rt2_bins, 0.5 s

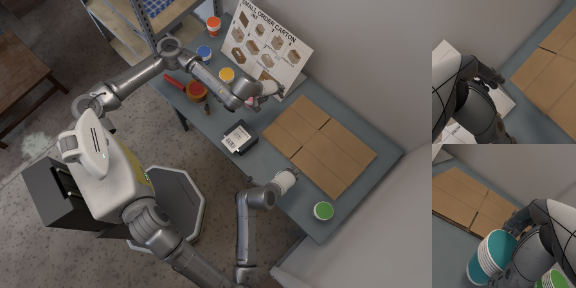R 581 -345 126, 19 1 -98, 98 7 19, 66, tips 12 9 134, 25 91 135, 6 91 135, -11 86 131. L 716 -50 193, 0 0 -100, -99 10 0, 104, tips 9 10 133, 25 -112 135, 6 -113 135, -11 -113 131. Base. Camera 284 -457 1374, 12 30 -95, 83 -55 -7

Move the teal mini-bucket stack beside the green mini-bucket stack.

0 127 52 113 129 123 132 129 128 128 128 128 128 128 128 128 128 128 128 128 128 128 128 128 128 128 0 128 128 128 128 128 128 128 128 128 128 128 128 128 128 128
